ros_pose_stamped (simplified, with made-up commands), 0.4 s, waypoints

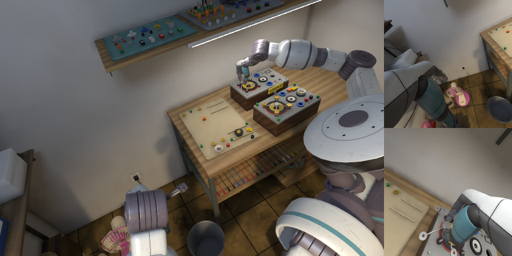R 819 -431 193, 1 0 -100, 94 -34 1, 10, tips 22 36 153, 24 77 155, 9 55 79. L 513 456 292, 0 0 -100, -100 0 0, 119, tips 21 14 152, 30 -130 154, 6 -130 154. Base. Camera 130 503 944, 59 -42 -69, -69 -71 -16
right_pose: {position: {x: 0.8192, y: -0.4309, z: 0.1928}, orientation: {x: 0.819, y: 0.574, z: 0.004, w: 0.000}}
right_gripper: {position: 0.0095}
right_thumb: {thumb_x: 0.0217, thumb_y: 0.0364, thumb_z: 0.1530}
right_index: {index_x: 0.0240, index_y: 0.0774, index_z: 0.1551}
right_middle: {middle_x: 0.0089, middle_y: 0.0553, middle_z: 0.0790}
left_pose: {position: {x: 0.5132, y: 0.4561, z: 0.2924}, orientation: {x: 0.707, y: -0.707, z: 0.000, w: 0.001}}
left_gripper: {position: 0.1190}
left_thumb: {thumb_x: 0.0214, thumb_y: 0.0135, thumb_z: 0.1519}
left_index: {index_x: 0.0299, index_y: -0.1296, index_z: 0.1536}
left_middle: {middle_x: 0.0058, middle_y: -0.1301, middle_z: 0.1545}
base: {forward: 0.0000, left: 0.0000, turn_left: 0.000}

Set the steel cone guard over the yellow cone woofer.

right_pose: {position: {x: 0.8225, y: -0.4962, z: 0.1751}, orientation: {x: 0.811, y: 0.585, z: 0.005, w: 0.000}}
right_gripper: {position: 0.0000}
right_thumb: {thumb_x: 0.0225, thumb_y: 0.0474, thumb_z: 0.1504}
right_index: {index_x: 0.0257, index_y: 0.0654, index_z: 0.1517}
right_middle: {middle_x: 0.0089, middle_y: 0.0553, middle_z: 0.0789}
left_pose: {position: {x: 0.5129, y: 0.4561, z: 0.2926}, orientation: {x: 0.707, y: -0.707, z: 0.000, w: 0.000}}
base: {forward: 0.0001, left: -0.0001, turn_left: 0.000}
